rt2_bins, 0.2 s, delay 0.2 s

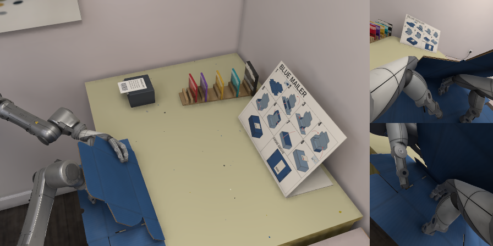R 513 21 19, 0 -1 -100, 97 24 0, 78, tips 11 4 134, 25 97 136, 6 99 135, -11 98 131. L 542 107 71, 6 -85 -52, -100 -1 -9, 100, tips 9 10 133, 24 -101 138, 7 -113 135, -9 -115 130. Base. Camera 534 -736 1074, 23 67 -71, 95 -32 1

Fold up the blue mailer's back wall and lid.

0 128 128 128 128 128 128 50 128 128 128 128 128 128 128 128 128 128 128 128 128 128 128 128 128 128 7 128 128 128 128 127 128 128 128 128 126 130 129 128 128 128
